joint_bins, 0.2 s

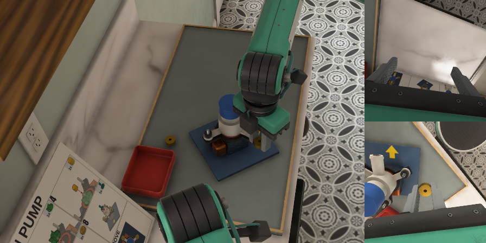R joints 95 41 -93 119 -87 89 -150, 483 -142 136, -1 0 -100, -74 67 1, 23. L joints 90 41 -77 103 -87 103 -117, 574 184 210, 0 0 -100, 0 100 0, 110. Torso joints 694. Base. Camera 496 464 980, 15 -61 -78, -99 -11 -10

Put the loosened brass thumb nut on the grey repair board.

120 112 117 127 115 117 148 0 129 128 129 128 129 129 128 255 125 128 128 128
